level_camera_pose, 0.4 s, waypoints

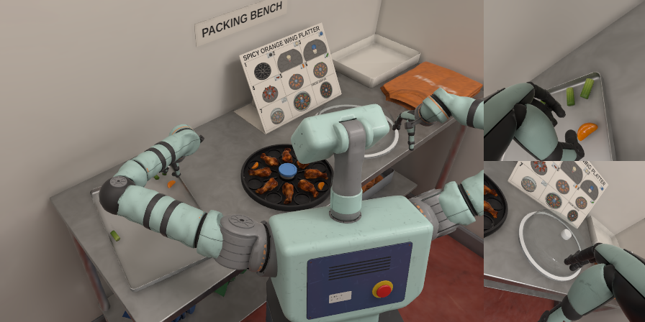R 473 833 1047, 0 100 0, -20 0 98, 81, tips 13 -10 103, 18 89 104, 3 90 105. L -245 975 1040, 6 100 -3, 90 -7 -43, 13, tips 14 -21 90, 14 -57 91, 5 -36 62. Base. Camera 1024, -1 66 75, 100 1 0
R618708512500600500480500598081t500500500i500500500m500500500 L439744510506600497590493457013t500500500i500500500m500500500 B500500500

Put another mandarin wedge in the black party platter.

L438754510506600497591493459013t500499500i500501500
